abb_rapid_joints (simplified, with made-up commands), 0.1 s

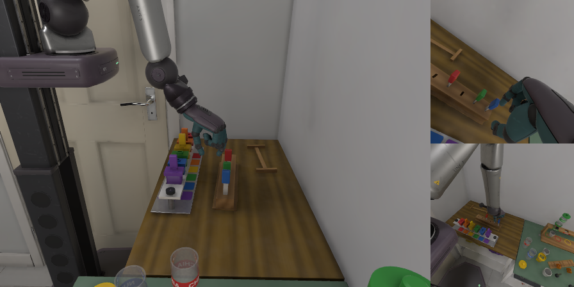R joints 38 52 4 118 -30 -27 3, 456 -188 168, 0 -1 -100, 99 -13 0, 18, tips 15 24 124, 16 70 125, 6 43 74, -10 41 64, -22 39 58. Torso joints 947. Camera 438 -843 493, 4 91 -42, 100 -4 1
MoveAbsJ [37.6,51.7,4.3,118.2,-30.2,-26.7,2.5], v10, fine, tool0;
g_MoveTo 17.7;
Set_thumb [14.9,23.9,123.7];
Set_index [15.6,70.1,125.1];
Set_middle [5.9,43.2,73.6];
Set_ring [-9.6,40.5,64.1];
Set_little [-21.6,39.4,57.9];
Set_torso [946.7];

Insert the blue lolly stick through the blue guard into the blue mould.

MoveAbsJ [37.0,57.5,5.8,109.1,-30.3,-22.9,4.3], v400, fine, tool0;
Set_thumb [15.1,24.5,123.7];
Set_index [15.5,69.8,125.0];
Set_middle [6.2,43.3,73.3];
Set_ring [-9.6,40.3,65.4];
Set_little [-21.4,39.3,58.9];
